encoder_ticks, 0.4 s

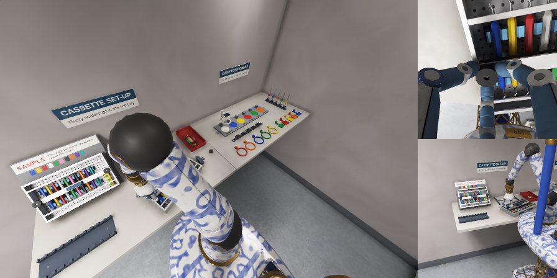R joints -33 22 -14 126 10 32 125, 398 131 59, 0 0 -100, -39 -92 0, 21, tips 0 -19 146, 15 10 146, -16 9 146. Torso joints 556. Base. Camera 3 100 733, 55 -45 -71, -64 -77 0
1670,2302,1891,3484,2161,2414,3470,21,0,-19,146,15,10,146,-16,9,146,556,0,0,2048

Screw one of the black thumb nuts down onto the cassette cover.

1628,2305,1842,3486,2191,2417,3626,22,0,-20,147,16,10,147,-17,10,147,556,0,0,2048
